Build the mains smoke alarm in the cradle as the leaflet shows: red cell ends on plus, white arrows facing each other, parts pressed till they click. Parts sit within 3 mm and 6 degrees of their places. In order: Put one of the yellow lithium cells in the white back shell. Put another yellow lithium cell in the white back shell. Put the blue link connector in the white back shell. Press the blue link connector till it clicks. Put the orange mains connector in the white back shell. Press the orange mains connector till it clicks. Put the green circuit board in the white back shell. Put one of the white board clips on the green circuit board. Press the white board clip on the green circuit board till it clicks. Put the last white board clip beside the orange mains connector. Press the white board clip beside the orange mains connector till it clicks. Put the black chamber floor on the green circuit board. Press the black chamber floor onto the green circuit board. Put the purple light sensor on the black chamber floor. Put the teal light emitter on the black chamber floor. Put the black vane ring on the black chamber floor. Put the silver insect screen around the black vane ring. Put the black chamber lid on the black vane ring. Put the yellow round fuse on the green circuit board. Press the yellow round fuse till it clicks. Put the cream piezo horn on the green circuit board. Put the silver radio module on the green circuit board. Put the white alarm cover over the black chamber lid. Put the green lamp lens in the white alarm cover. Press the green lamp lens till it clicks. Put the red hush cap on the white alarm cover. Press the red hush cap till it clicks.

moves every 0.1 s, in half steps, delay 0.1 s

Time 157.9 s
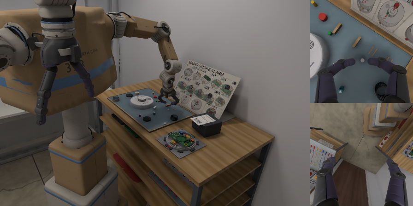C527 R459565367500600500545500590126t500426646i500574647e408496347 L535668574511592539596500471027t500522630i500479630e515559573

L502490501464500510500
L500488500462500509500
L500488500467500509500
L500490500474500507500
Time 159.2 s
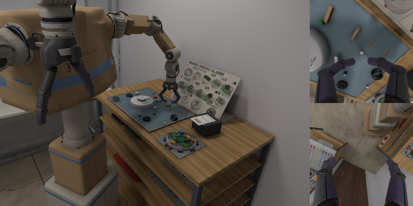C527 R459565367500600500544500590126t500426646i500574647e408496347 L536666573500600500596500471028t500522630i500478631e503552585

Lt500534517i500463517
Lt500543511i500460511
Lt500533503i500468502
Lt500518498i500482498
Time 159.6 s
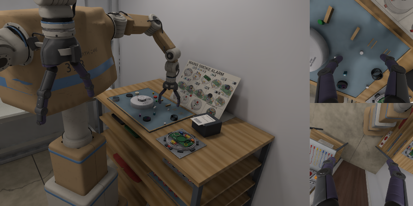C527 R459565367500600500544500590126t500426646i500574647e408496347 L536666573500600500596500471109t500564648i500438649e503552585

Li500492498
hold
Lt500497500i500503500
Lt500488500i500512500
L498500499t500488500i500512500
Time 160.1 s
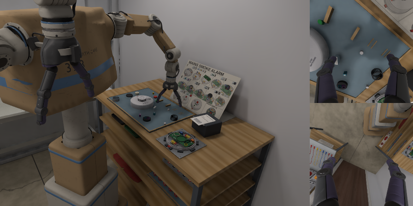C527 R459565367500600500544500590126t500426646i500574647e408496347 L536666573500600500596500471126t500572647i500429647e503552585

L496500499t500490499i500510499
L496500499t500494499i500511499
L496500499t500495500i500511500
L496500499t500495500i500512500
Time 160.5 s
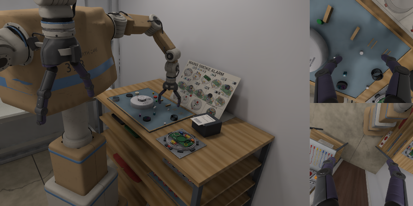C527 R459565367500600500544500590126t500426646i500574647e408496347 L536667573500600500596500471095t500558646i500447646e503553584

L496500499t500493500i500513500
L498500499t500492500i500512500
L498500499t500492500i500512500
L497500497t500492500i500512500
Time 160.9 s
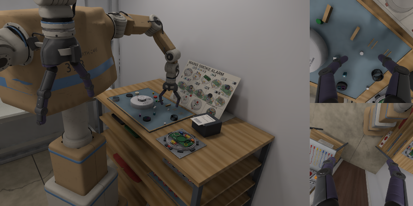C527 R459565367500600500544500590126t500426646i500574647e408496347 L536668573500600500596500471071t500548646i500461647e504553584

L497500497t500492500i500512500
Lt500492500i500512500
L498500499t500489500i500505500
Lt500488500i500504500
